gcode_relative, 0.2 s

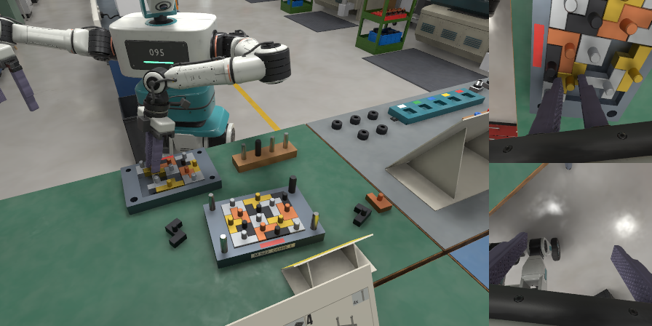R 360 -371 218, 0 0 -100, -26 -97 1, 128. L 410 35 54, 21 -18 -96, 64 76 0, 23. Base. Camera 1080 416 638, -77 -12 -63, -14 99 -2

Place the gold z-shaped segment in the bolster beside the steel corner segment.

T2 G91 G1 X0.0 Y0.0 Z0.0 A0.0 B0.0 C0.0 S26.3
